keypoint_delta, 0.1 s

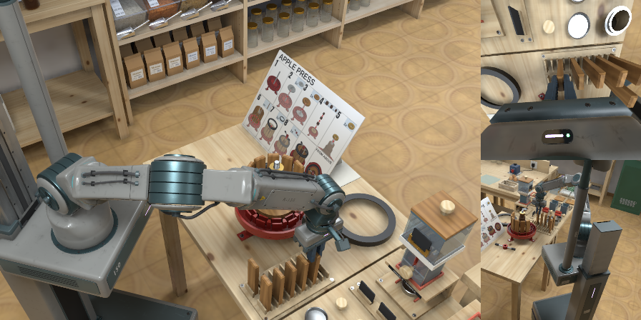R 180 1030 722, 0 100 0, -85 0 -53, 11. Base. Camera 1936, 0 70 72, 100 0 0

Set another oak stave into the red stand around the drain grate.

R500473502491500494510500506 B500500500
